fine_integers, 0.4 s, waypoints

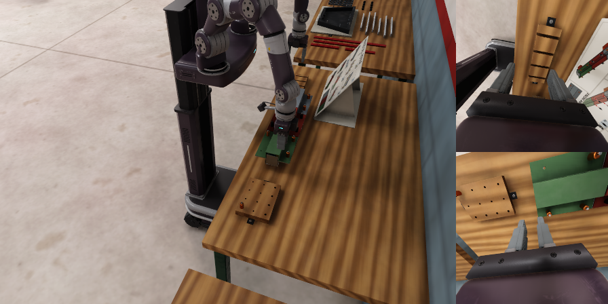R 396 -358 1051, 2 0 -100, 0 100 0, 24. L 294 341 1033, -1 0 -100, 100 0 0, 68. Base. Camera 553 -1271 1855, -28 68 -68, 93 36 -2
39643,-35828,105119,54,31262,-14,2415,29383,34102,103332,-22215,-22174,68,6776,0,0,0

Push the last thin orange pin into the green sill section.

34599,-50055,105247,59,31300,-62,2584,29476,33913,103383,-22209,-22157,45,6776,3,-1,1
